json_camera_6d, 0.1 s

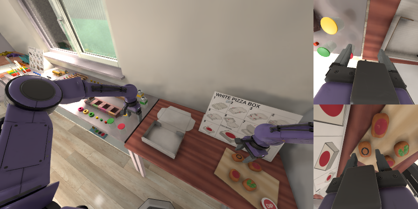R 479 281 585, 0 74 67, 6 67 -74, 56. L -148 85 700, 0 74 67, 87 33 -37, 80. Base. Camera 667, 0 -74 -68
{"right": {"position": [0.479, 0.281, 0.585], "rotation": [0.998, -0.043, 0.048, 0.064, 0.671, -0.739], "gripper": 0.056}, "left": {"position": [-0.148, 0.085, 0.700], "rotation": [0.498, -0.586, 0.639, 0.867, 0.333, -0.370], "gripper": 0.080}, "base": [0.000, 0.000, 0.000]}

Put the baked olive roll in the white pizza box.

{"right": {"position": [0.479, 0.301, 0.602], "rotation": [0.999, -0.036, 0.040, 0.054, 0.672, -0.739], "gripper": 0.053}, "left": {"position": [-0.148, 0.085, 0.700], "rotation": [0.498, -0.586, 0.639, 0.867, 0.333, -0.370], "gripper": 0.080}, "base": [0.000, 0.000, 0.000]}
